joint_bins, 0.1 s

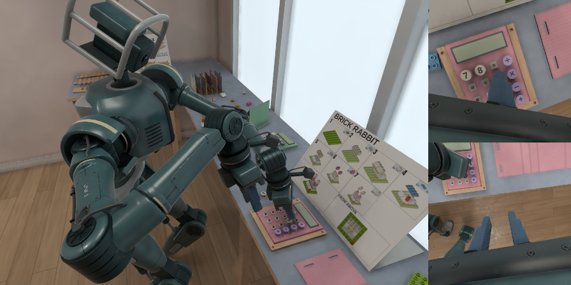R joints 98 59 -75 118 -92 98 23, 442 -243 248, 31 0 -95, 55 -81 18, 31. L joints 69 -5 -71 66 -136 88 62, 555 -87 56, 36 -3 -93, -4 -100 2, 0. Torso joints 307. Base. Camera 467 -709 715, -19 81 -55, 98 21 -3

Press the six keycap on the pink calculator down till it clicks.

128 128 128 127 128 128 128 72 133 132 134 137 134 137 129 72 128 128 128 128
